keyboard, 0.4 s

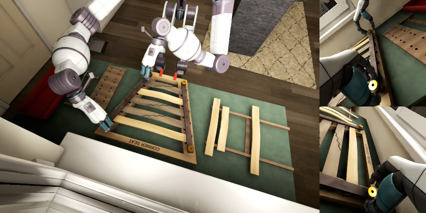R -248 707 295, 0 100 -1, 69 0 -72, 46, tips 22 25 153, 33 91 155, 8 91 155. L -37 707 614, 0 100 -1, 35 0 94, 45, tips 21 -25 154, 34 -90 154, 9 -91 154. Base. Camera 789, 3 88 48, 100 -3 0

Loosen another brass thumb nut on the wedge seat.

R> d8 r1 s8 x1 L> a4 r1 s11
